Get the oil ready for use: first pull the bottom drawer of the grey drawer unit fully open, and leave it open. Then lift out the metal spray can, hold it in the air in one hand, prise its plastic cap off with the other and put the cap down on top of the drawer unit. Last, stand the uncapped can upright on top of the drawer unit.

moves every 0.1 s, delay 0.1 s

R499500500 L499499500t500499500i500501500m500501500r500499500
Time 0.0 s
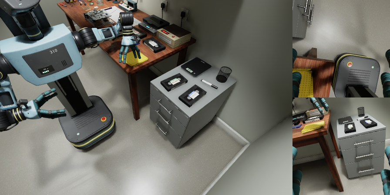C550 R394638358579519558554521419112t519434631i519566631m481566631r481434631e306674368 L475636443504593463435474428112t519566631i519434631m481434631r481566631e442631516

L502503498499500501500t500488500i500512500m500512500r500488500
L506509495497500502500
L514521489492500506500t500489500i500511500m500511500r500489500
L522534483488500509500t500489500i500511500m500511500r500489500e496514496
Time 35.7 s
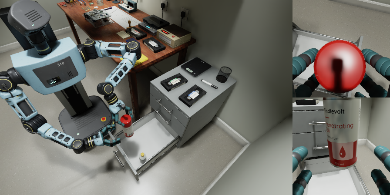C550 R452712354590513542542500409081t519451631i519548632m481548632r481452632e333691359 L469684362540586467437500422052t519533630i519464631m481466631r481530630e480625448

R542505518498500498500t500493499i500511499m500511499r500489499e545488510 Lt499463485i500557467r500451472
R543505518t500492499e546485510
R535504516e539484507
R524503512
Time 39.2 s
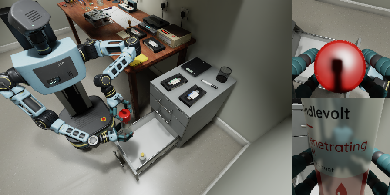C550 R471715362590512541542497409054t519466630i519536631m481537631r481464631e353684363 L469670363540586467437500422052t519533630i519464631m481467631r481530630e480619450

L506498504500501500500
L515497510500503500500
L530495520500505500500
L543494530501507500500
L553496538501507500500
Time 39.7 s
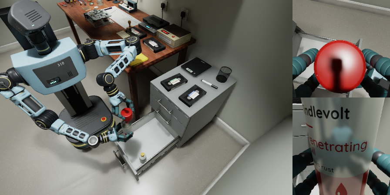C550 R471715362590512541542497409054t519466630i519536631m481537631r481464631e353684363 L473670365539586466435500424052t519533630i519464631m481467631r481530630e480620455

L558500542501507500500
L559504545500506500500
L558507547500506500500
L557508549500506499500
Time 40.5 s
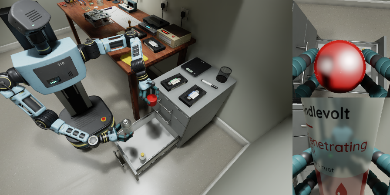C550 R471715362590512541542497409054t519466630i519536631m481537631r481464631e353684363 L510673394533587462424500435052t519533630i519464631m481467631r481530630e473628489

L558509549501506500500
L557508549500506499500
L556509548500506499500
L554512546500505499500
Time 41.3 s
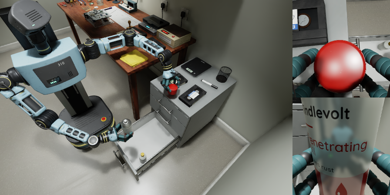C550 R471715362590512541542497409054t519466630i519536631m481537631r481464631e353684363 L545682424527587459417499444052t519533630i519464631m481467631r481530630e470629494

L502530503
L499519501
L498512500500500500500t500471491i500546480m500544481r500460483
Lt500490498i500518497m500516497r500485497
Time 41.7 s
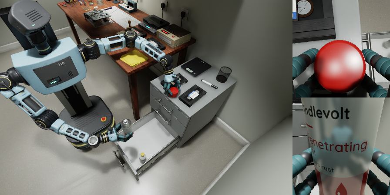C550 R471715362590512541542497409054t519466630i519536631m481537631r481464631e353684363 L548693426527587459417500445052t519533630i519464631m481467631r481530630e471630493

Lt500501500i500499500m500499500r500501500
Lt500503500i500497500m500497500r500503500
L499499500t500504500i500495500m500495500r500504500
Lt499508501i500493500m500493500r500510500
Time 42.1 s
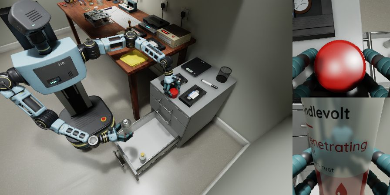C550 R471715362590512541542497409054t519466630i519536631m481537631r481464631e353684363 L548694426527587459417500445058t519535630i519461631m481464631r481533631e472631492

Lt499508501i500493500m500493500r500510500
Lt499504501i500498500m500496500r500507500
Li500501500
Li500503500
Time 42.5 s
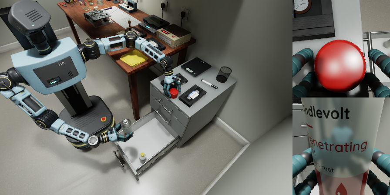C550 R471715362590512541542497409054t519466630i519536631m481537631r481464631e353684363 L548695426527587459417500445071t519543631i519455631m481458631r481542631e472631492

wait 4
L499498500
hold
hold
L498490500
L498481501
L496464500
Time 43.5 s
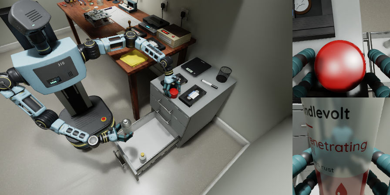C550 R471715362590512541542497409054t519466630i519536631m481537631r481464631e353684363 L548694426527587459417500445068t518542631i519458631m481458631r481542631e472631492

L494452499t500506500i500494500m500494500r500506500
L485451493t500509500i500491500m500491500r500509500
L473459485500501500500m500492500
R499499500500500501500 L459476475
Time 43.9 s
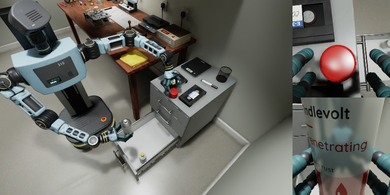C550 R471715362590512541542497409054t519466630i519536631m481537631r481464631e353684363 L546681425527587459417500445076t518547631i519454631m481454631r481546631e470629495

R499499500501500501500 L448489467499502499500
L441499462
L438503460498502500500
R499498500 L436505459498503500500
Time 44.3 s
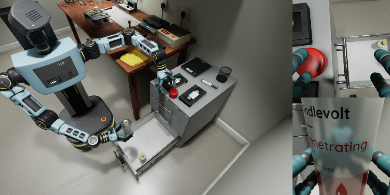C550 R471715362590513541542498409054t519466630i519536631m481537631r481464631e353684363 L532676416528587459416501446085t518551631i519449631m481449631r481551631e468629498

L435506459498503500500
L435506459498504500500
R499499500500500501500 L434505459497504500500
R499499500501500501500t500536487m500443469 L434505461496506499500
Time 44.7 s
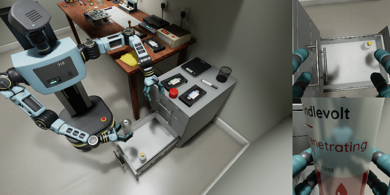C550 R471715362590513542542499409054t519466630i519536631m481537631r481464631e353684363 L512677402527586457415501448086t518551631i519449631m481449631r481551631e469629497

L434505462495507499500
L434505463495509498500
L434505464494510498500
L435505466493511497500e513502474
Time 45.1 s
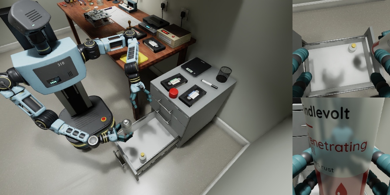C550 R471715362590513542542500409054t519466630i519536631m481537631r481464631e353684363 L491679389526583451411500454086t518551631i519449631m481449631r481551631e472630492

L438505469493511498500e513501473
L449504475494510498500e511500476
L463502482495507499500
L478501490497504499500
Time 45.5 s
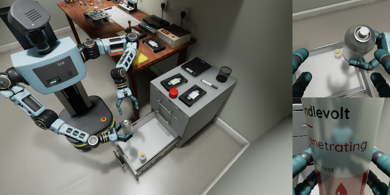C550 R471715362590513542542500409054t519466630i519536631m481537631r481464631e353684363 L471681378522579443407500464086t518551631i519449631m481449631r481551631e476630484

hold
hold
hold
hold
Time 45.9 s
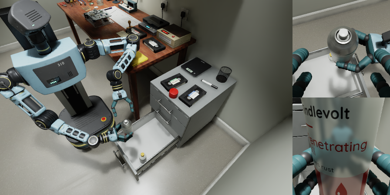C550 R471715362590513542542500409054t519466630i519536631m481537631r481464631e353684363 L466681375521577440405500468086t518551631i519449631m481449631r481551631e477631481

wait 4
L500500500
hold
hold
hold
L500505495m500501500r500499500
L501513489t500490501i500515501m500515501r500484501
L504525479t500497500i500503500m500502500r500497500
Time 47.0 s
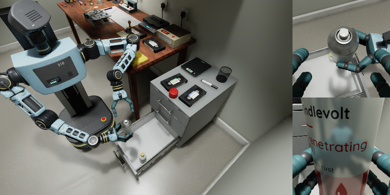C550 R471715362590513542542500409054t519466630i519536631m481537631r481464631e353684363 L466682375521577440405500468086t518551631i519449631m481449631r481551631e477631480

L506533472t500486500i500522499m500522499r500478499
L506535471t500503499i500496499m500495499r500505499
L505531474
L504522481r500511500
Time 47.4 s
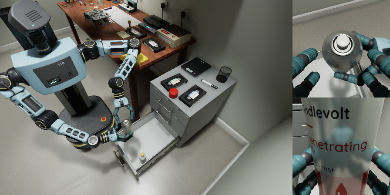C550 R471715362590513542542500409054t519466630i519536631m481537631r481464631e353684363 L468691367520577440405500468062t518541632i519463632m481463631r481537631e479634471

L503514488t500503500
L501507494
Lm500499500
hold
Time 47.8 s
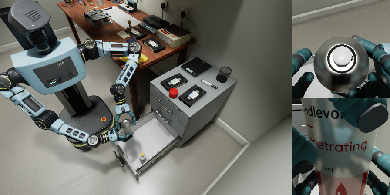C550 R471715362590513542542500409054t519466630i519536631m481537631r481464631e353684363 L470698362520577440405500468079t518548631i519453631m481452631r481547631e480636466

Lt500494500i500506500m500507500r500494500
Lt500488500i500512500m500513500r500488500
Li500512500
Lt500488500i500512500m500512500r500488500
